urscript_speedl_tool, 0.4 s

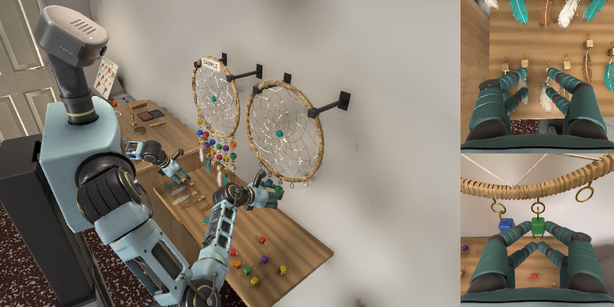R 149 637 736, 72 42 54, 60 0 -80, 15, tips 19 -14 131, 19 17 131, -19 7 128, -19 -7 128. L -217 776 1008, 43 84 32, 57 2 -82, 29, tips 19 23 131, 19 -23 131, -19 -22 131, -19 22 131. Base. Camera 874, 0 54 84, 100 1 0

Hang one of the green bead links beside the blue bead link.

speedl(in_tool([-0.015, 0.000, 0.006, 0.00, 0.00, 0.00]), a=5) # right
rq_move(253) # right
set_thumb([0.000, -0.010, 0.003]) # right
set_index([0.000, 0.010, 0.003]) # right
set_middle([0.000, 0.011, 0.001]) # right
set_ring([0.000, -0.011, 0.001]) # right
speedl(in_tool([0.000, 0.000, 0.000, 0.00, 0.00, 0.00]), a=5) # left
rq_move(188) # left
set_thumb([0.000, 0.000, 0.000]) # left
set_index([0.000, 0.000, 0.000]) # left
set_middle([0.000, 0.000, 0.000]) # left
set_ring([0.000, 0.000, 0.000]) # left
set_base([0.000, 0.000, 0.000])
